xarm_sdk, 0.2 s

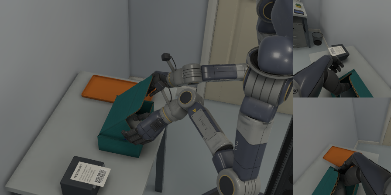R 491 -111 138, 71 37 -60, 29 -93 -22, 0, tips 16 35 125, 21 50 125, 4 51 125, -13 49 122, -27 49 109. L 468 114 162, 71 -37 -60, -29 -93 22, 49, tips 15 -14 125, 22 -81 124, 4 -75 126, -13 -76 122, -28 -76 110. Base. Camera 184 1006 1121, 19 -72 -66, -96 -26 1
right.set_servo_cartesian([490.8, -111.3, 138.3, -159.6, -50.2, 1.6])
right.set_gripper_position(4)
right.move_thumb(15.6, 35.1, 124.7)
right.move_index(21.2, 49.9, 125.5)
right.move_middle(3.7, 51.1, 124.6)
right.move_ring(-13.0, 49.4, 121.7)
right.move_little(-27.5, 49.0, 109.1)
left.set_servo_cartesian([467.8, 113.9, 161.7, 159.5, -50.4, -1.3])
left.set_gripper_position(433)
left.move_thumb(14.9, -13.8, 124.7)
left.move_index(22.0, -80.8, 123.6)
left.move_middle(3.7, -74.5, 125.7)
left.move_ring(-12.9, -76.0, 121.7)
left.move_little(-28.4, -76.2, 109.9)
base.move(0.0, 0.0, 0.0)

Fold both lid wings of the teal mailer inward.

right.set_servo_cartesian([490.8, -109.4, 136.8, -159.6, -49.9, 1.8])
right.set_gripper_position(0)
right.move_thumb(17.2, 45.1, 121.8)
right.move_index(20.8, 47.0, 124.3)
right.move_middle(3.8, 50.0, 124.4)
right.move_ring(-12.8, 48.5, 121.3)
right.move_little(-27.4, 49.0, 109.1)
left.set_servo_cartesian([460.3, 144.1, 173.7, 162.5, -49.7, -8.2])
left.set_gripper_position(787)
left.move_thumb(14.9, 9.2, 124.1)
left.move_index(21.0, -98.7, 125.6)
left.move_middle(3.7, -98.1, 125.7)
left.move_ring(-12.4, -97.5, 122.2)
left.move_little(-29.4, -99.7, 104.9)
